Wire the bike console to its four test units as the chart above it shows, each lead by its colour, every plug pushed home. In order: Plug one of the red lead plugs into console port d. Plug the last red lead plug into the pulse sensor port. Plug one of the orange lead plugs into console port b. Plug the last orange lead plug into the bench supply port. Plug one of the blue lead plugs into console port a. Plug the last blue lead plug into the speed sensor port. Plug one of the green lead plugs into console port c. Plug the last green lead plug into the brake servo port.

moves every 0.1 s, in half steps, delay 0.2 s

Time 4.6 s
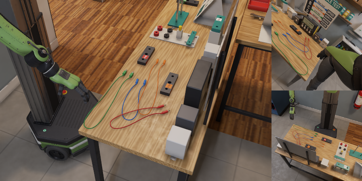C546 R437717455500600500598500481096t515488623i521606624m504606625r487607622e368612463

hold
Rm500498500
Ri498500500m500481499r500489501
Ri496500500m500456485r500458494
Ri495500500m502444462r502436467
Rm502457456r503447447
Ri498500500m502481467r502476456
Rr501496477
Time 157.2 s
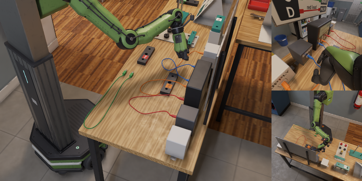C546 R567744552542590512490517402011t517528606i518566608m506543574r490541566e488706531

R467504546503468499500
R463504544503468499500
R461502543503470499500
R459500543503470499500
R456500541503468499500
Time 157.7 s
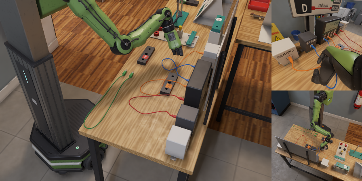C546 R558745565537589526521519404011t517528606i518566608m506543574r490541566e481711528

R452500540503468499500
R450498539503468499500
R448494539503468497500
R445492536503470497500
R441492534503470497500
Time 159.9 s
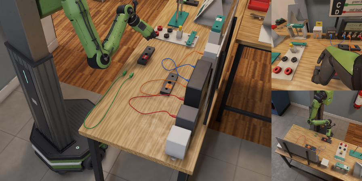C546 R517737589514584552582520446011t517528606i518566608m506543574r490541566e457721517

Rt501470517i498532514
Rt500470509i500526505
Rt498478500i501514499
Rt497488498i501506498
hold
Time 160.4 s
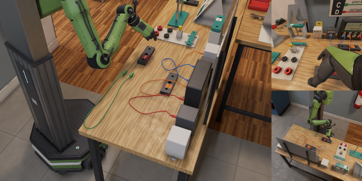C546 R517737589514584552582520446061t518496625i515601625m506543574r490541566e457721517

Ri500506498
Rt500510501i500496500
Rt500512501i500489500
Rt500515501
Rt500513500
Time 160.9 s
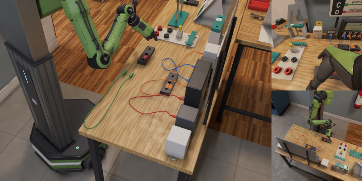C546 R517737589514584552582520446059t516496624i515596627m506543574r490541566e457721517

Rt500513500i500492499
Rt500513500i500488500
Rt500512500i500487500
Rt500510500i500488500
Rt500509500i500488500
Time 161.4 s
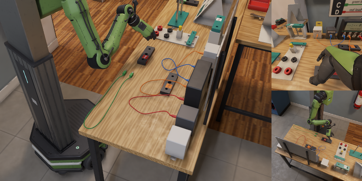C546 R517737589514584552582520446034t515513624i515582625m506543574r490541566e457721517

Rt500508500i500489500
Rt500508500i500495500
Rt500503500i500496500
Rt500503500
Rt500503499i500495499
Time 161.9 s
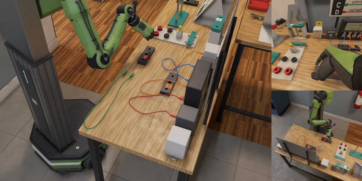C546 R517737589514584552582520446014t515526624i516567625m506543574r490541566e457721517

Rt500510497i501489497m500500497r500500498
Rt500503499i500497499m500501500r500499500
Rt500506499i500495499m500500498r500500498
Rt500495502i499506502m500500502r500500501
Rr500500501
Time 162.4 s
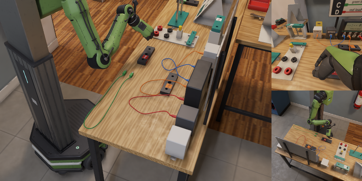C546 R517737589514584552582520446004t515533623i516560624m506544573r490540565e457721517

hold
hold
hold
hold
B497500496
B489500486
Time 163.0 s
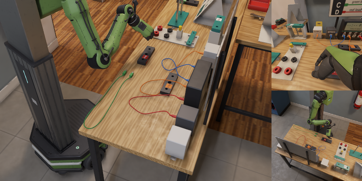C546 R517737589514584552582520446011t515528625i515565626m506543574r490540566e457721517

B478501471
R496496494 B468501456
R494496492 B459502444
B451503434
B445504426
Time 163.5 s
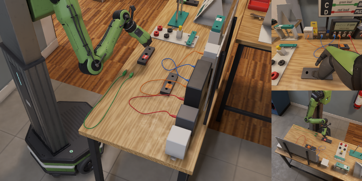C546 R511737565520584550575520437011t515528625i515565626m506543574r490540566e443721501

R498498498 B442504424
B443504425
R500498500500502500500 B444504426
B448504431
R500500502500500500500 B454503440
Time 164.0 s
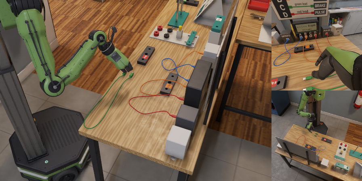C546 R482737508534584542553520417011t515528625i515565626m506543574r490540566e402721469

R500500502 B463502452
B472501465
B483501478
R505502503
R505502503
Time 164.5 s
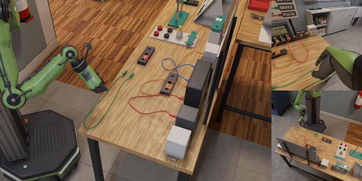C546 R462736486540584537541520411011t515528625i515565626m506543574r490540566e374721456

hold
R502500502
hold
hold
hold
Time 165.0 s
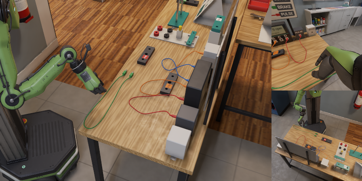C546 R463737486539584537541520411011t515528625i515565626m506543574r490540566e374721457

hold
hold
hold
R508508517502490498500
R519518533503480495500
R527524547502474491500
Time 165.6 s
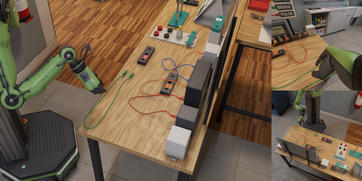C546 R463737486539584537542520411011t515528625i515565626m506543574r490540566e373722457

R531524557502470489500
R529524561501468485500
R528524562501468484500
R526522562500468482500
R524520564500470480500
